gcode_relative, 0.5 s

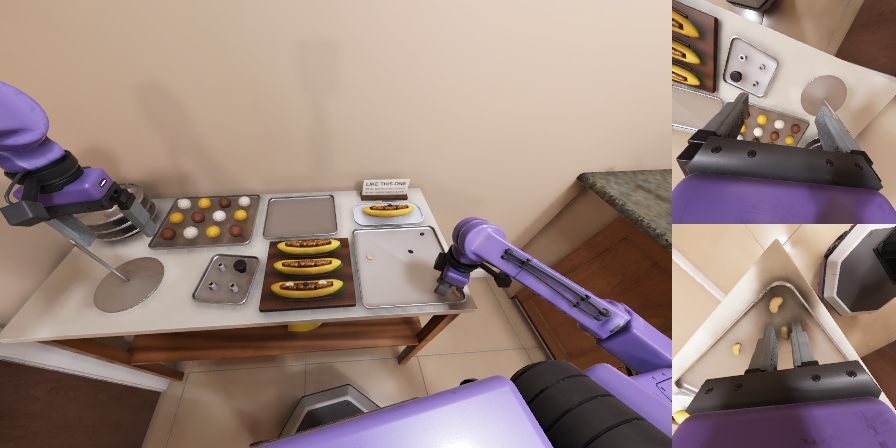R 342 -363 18, 0 0 -100, -77 64 0, 23. L 480 320 265, 0 0 -100, 0 100 0, 94. Base. Camera 127 -17 591, 65 -15 -74, -22 -98 0

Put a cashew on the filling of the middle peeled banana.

T1 G91 G1 X-0.1 Y0.0 Z0.0 A-0.1 B-0.5 C0.0 S10.1
